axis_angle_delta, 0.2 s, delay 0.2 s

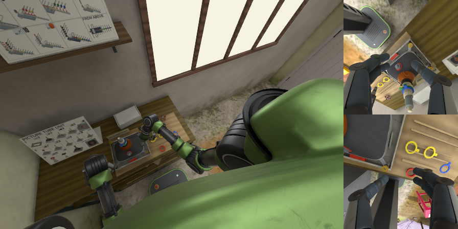R 420 1 985, 0 -2 -100, 38 -92 1, 53, tips 0 -36 145, 12 34 147, -12 34 147. L 348 270 1073, 0 -1 -100, 76 65 0, 46, tips 0 31 145, 12 -31 147, -12 -31 146. Base. Camera 94 -29 1820, 47 -23 -85, -43 -90 0

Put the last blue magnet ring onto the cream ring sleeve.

right position: -0.4 -10.6 -4.6; rotation: 0.02 0.01 -1.00 13.3; gripper: 5.3; thumb: 0.0 0.0 0.0; index: 0.0 0.0 0.0; middle: 0.0 0.0 0.0
left position: 0.0 0.0 0.0; rotation: 0.30 -0.63 -0.72 0.1; gripper: 4.6; thumb: 0.0 0.0 0.0; index: 0.0 0.0 0.0; middle: 0.0 -0.1 0.0
base: 0.0 0.0 0.0
